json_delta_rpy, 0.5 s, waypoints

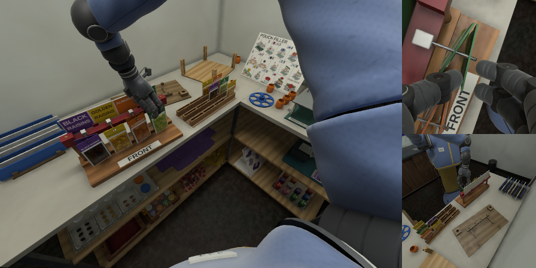R 713 -3 187, 7 -20 -98, -77 -63 7, 14, tips 0 -19 176, 15 17 178, -15 18 178. Base. Camera 132 -28 634, 64 -21 -74, -32 -95 0

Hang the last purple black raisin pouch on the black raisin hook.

{"arm": {"position": {"x": 6.8, "y": -13.1, "z": 34.6}, "rotation": {"roll": 0.1, "pitch": 0.0, "yaw": -1.2}, "thumb": {"thumb_x": 0.0, "thumb_y": -0.2, "thumb_z": 0.0}, "index": {"index_x": 0.0, "index_y": 0.2, "index_z": 0.0}, "middle": {"middle_x": 0.0, "middle_y": 0.3, "middle_z": 0.0}}}
